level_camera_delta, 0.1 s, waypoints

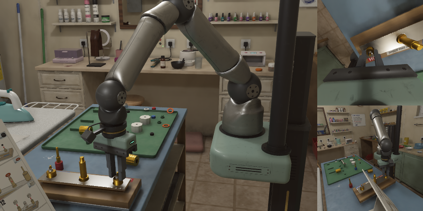R -126 463 804, 0 100 0, -86 0 52, 23. Base. Camera 538, -1 32 95, 100 3 0

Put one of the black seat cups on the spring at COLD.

R500470505500501500500 B500500500
